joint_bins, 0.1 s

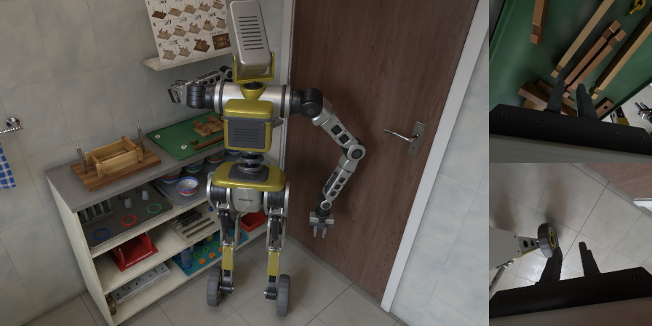R joints 16 45 -112 70 0 -23 106, 80 -330 466, 0 0 -100, 0 -100 0, 30. L joints 67 37 -66 87 71 -98 29, 499 200 898, 0 0 -100, -26 -96 0, 22. Torso joints 412. Base. Camera -1271 -179 1743, 83 13 -55, 16 -99 0

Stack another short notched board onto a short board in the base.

128 128 128 128 128 128 128 70 132 122 128 105 126 132 108 52 128 128 128 128
